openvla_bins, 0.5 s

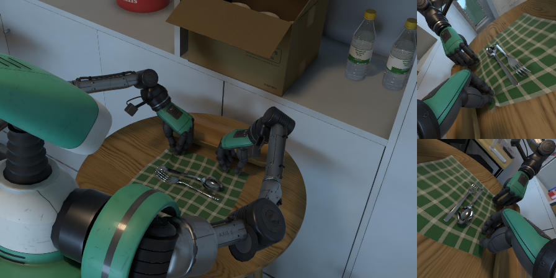R 62 77 1514, -5 74 67, -89 -33 30, 16, tips 15 31 124, 21 63 125, 4 62 125, -13 62 121, -28 62 110. L -87 28 1574, -2 75 66, -89 -31 32, 0, tips 15 -41 125, 25 -49 125, 4 -49 126, -13 -47 122, -28 -49 110. Base. Camera 1862, 3 -75 -66

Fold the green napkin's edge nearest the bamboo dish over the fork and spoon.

128 135 134 128 128 128 121 128 121 128 128 135 128 128 137 128 128 139 128 128 138 128 128 128 128 128 128 128 0 128 128 128 128 128 128 128 128 128 128 128 128 128 128 128 128 128 128
